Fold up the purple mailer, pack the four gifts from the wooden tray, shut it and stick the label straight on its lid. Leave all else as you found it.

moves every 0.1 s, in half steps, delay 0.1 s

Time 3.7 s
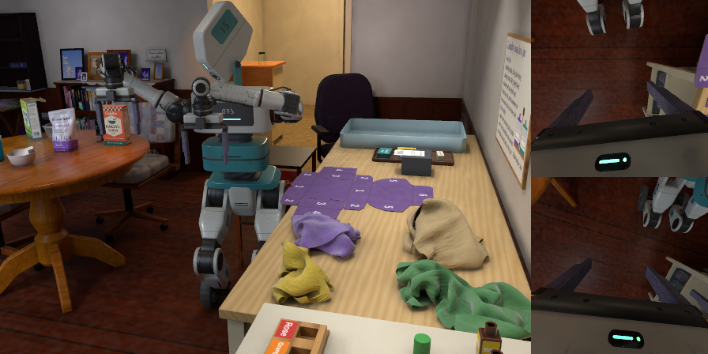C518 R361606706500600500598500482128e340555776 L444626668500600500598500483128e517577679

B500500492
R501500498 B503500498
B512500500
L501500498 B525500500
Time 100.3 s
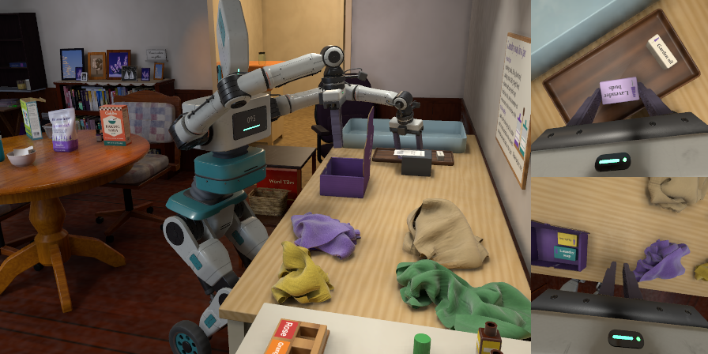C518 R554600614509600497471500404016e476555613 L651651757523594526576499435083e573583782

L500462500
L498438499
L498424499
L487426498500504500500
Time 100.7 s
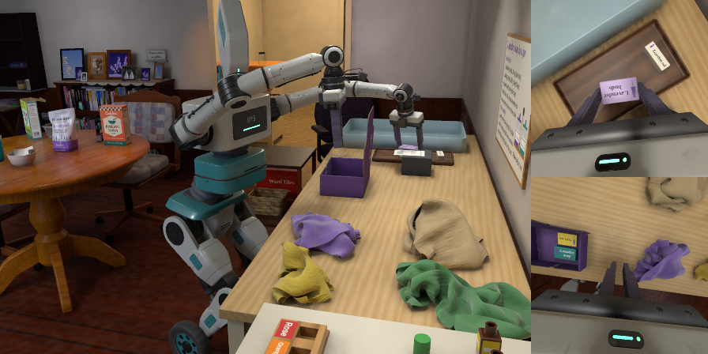C518 R554600614509600497471500404016e476555613 L651642757523594526576499435083e573581782

L467438495502508501500
L436462491502516501500e476486551
L411484486500522500500e465500575
L395498485500526500500e461516580
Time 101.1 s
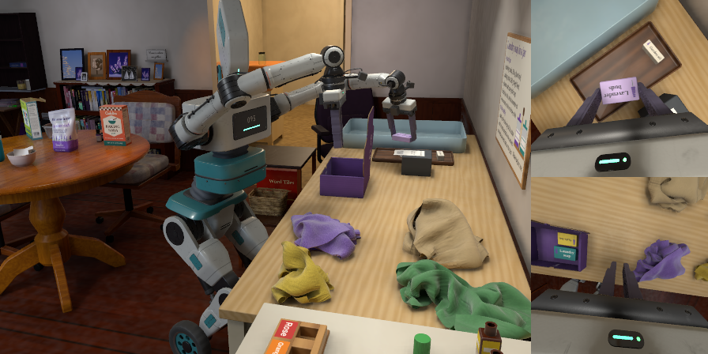C518 R554600614509600497471500404016e476555613 L641630756525594524569500428083e570576787

L388502484501528503500e462522571
L390502478501528503500
L395502471501528503500
L402502459501528503500
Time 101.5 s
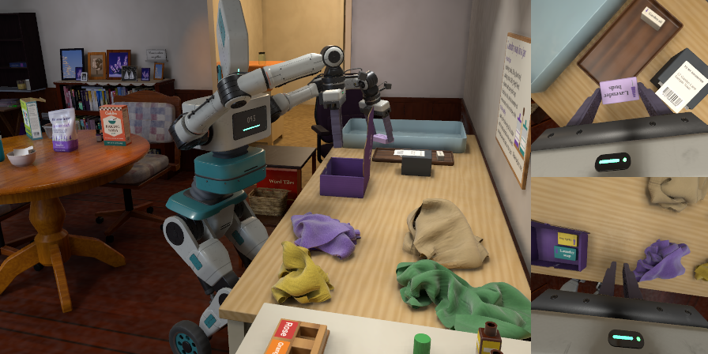C518 R554600614509600497471500404016e476555613 L617630752531593518553499415083e562580803

L409504449499528504500
L418502436499528504500
L424502426501528503500
L432502414499528502500e519462460
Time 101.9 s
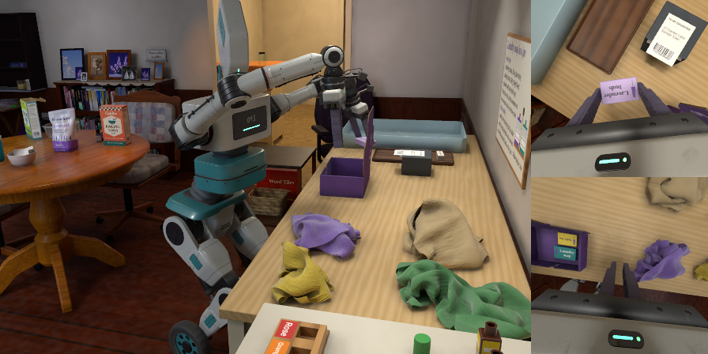C518 R554600614509600497471500404016e476555613 L598630740533593512533500406083e560581805

L440502405499528502500e523452443
L447502395499528502500e528450429
L449504392501530503500e528454418
L450502390499530502500e522458412
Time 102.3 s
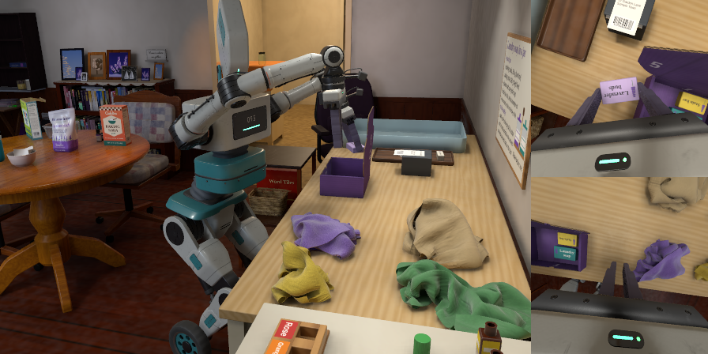C518 R554600614509600497471500404016e476555613 L586631719535593505513501401083e565572793

L450502390499528502500e519464407
L451500389499528502500e514468403
L450500390499528502500e508474405
L450500390497528501500e502480406
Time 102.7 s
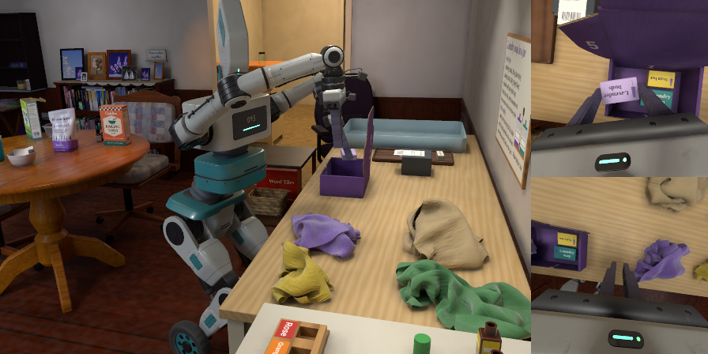C518 R554600614509600497471500404016e476555613 L575631695535594498491501400083e570563772

L453502394499528502500e499486411
L463502415499524502500e495492427
L472502441497516501500
L487500470497508501500
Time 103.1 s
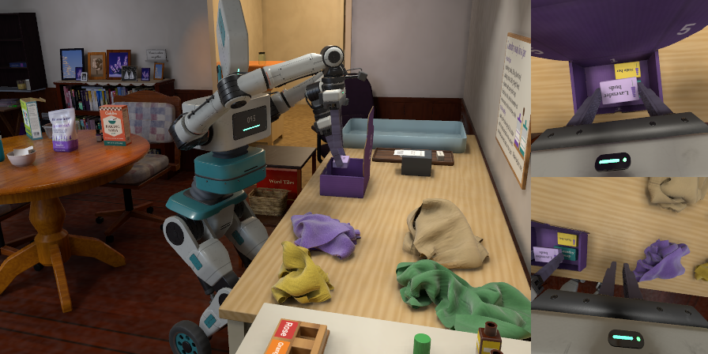C518 R554600614509600497471500404016e476555613 L565631675533594492473501404083e569560752

hold
hold
hold
hold
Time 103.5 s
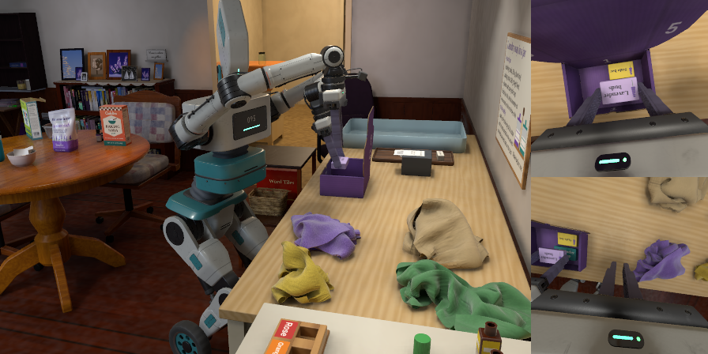C518 R554600614509600497471500404016e476555613 L564631673533594490471500404083e569560749

L500514500
L500530500
L500550500
L500560500
